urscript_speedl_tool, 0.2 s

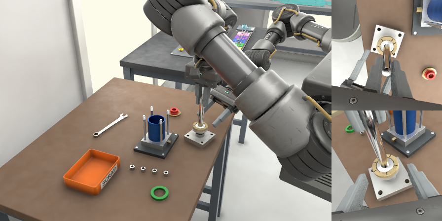R 142 586 897, -70 50 -51, -59 0 80, 66. L 115 506 874, 0 100 0, -79 0 62, 15. Base. Camera 658, 0 53 85, 100 0 0

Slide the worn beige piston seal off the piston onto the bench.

speedl(in_tool([0.033, -0.008, 0.094, 0.00, 0.00, 0.00]), a=5) # right
rq_move(103) # right
speedl(in_tool([0.000, 0.000, 0.000, 0.00, 0.00, 0.00]), a=5) # left
rq_move(255) # left
set_base([0.000, 0.000, 0.00])
